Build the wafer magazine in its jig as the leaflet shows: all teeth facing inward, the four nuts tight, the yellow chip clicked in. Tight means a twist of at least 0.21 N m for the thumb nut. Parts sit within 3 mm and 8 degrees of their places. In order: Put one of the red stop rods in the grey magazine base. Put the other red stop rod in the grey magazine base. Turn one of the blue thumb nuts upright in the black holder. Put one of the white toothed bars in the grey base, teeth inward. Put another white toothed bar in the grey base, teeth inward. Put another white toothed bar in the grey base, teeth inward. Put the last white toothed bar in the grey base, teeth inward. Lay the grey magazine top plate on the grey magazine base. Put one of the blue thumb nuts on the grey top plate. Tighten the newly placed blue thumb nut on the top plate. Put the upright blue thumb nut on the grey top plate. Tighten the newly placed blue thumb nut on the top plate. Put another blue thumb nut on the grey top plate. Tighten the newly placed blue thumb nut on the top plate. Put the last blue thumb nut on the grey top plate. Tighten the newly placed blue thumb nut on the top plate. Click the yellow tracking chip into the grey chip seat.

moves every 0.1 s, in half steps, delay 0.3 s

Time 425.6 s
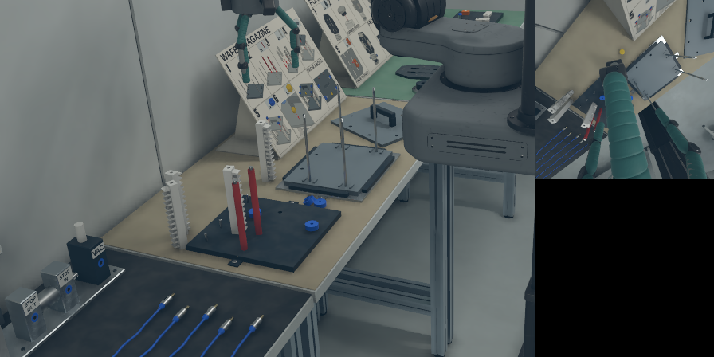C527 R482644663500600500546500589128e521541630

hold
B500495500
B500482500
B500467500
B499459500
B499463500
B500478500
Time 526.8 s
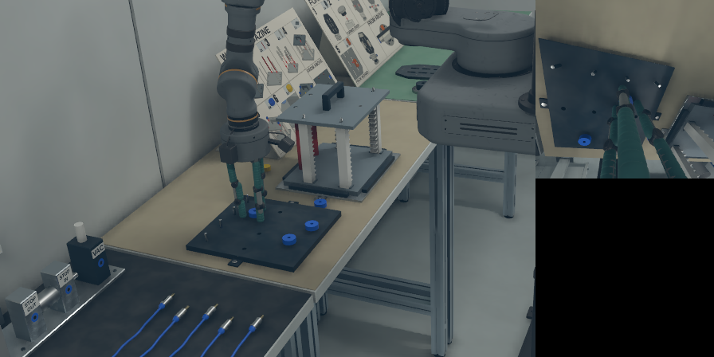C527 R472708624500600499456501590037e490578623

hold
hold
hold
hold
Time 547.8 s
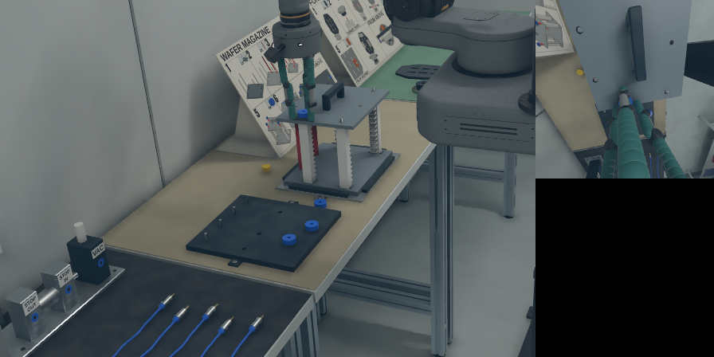C527 R502667657500600500598499519035e525541641

R500500500499382502500
R500500500498382499500
R500500500498382499500
R499500502500382500500
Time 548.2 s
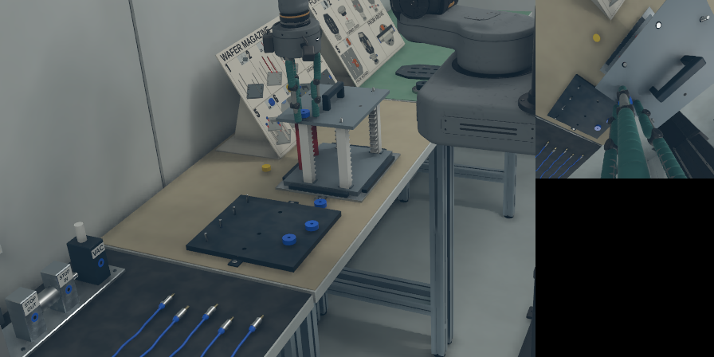C527 R502667657500600500546500589035e527542643

R500500500500382500500
R500500500500384500500
R500500500500384500500
R500500500498382499500
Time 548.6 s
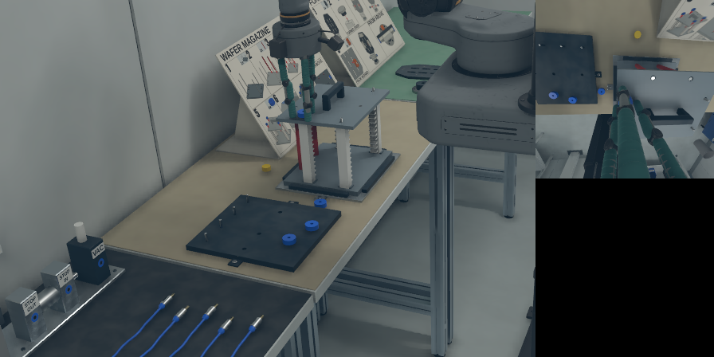C527 R502667657500600500460500592035e528542644

R500500500498382499500
R500500500500384500500
R500500500500392500500
R500500500500432500500
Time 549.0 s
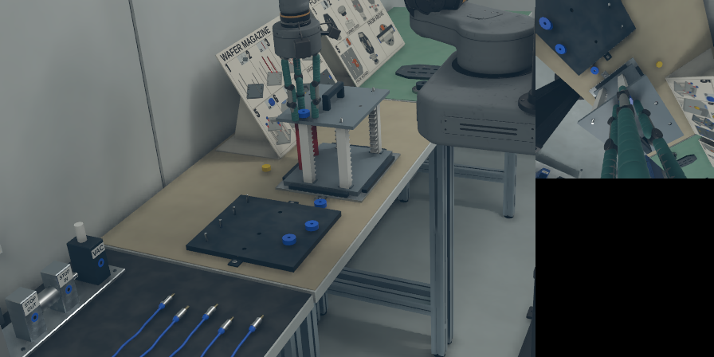C527 R502667657501600500403501526035e530543644

R500500500500476500500
hold
hold
R500500500500500500483
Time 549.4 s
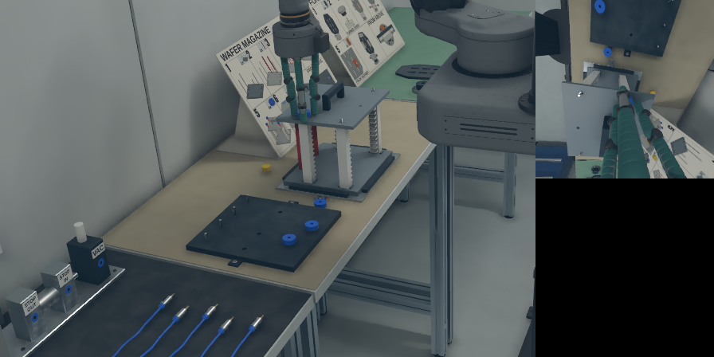C527 R503667657501600500411501455035e531543645

hold
hold
hold
hold
hold
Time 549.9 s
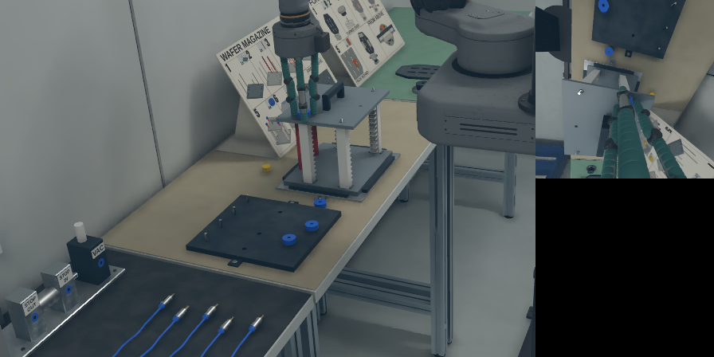C527 R503667657501600500412501453031e531543645

hold
R500500500500500500490
R500500500500528500500
R500500500500574500500
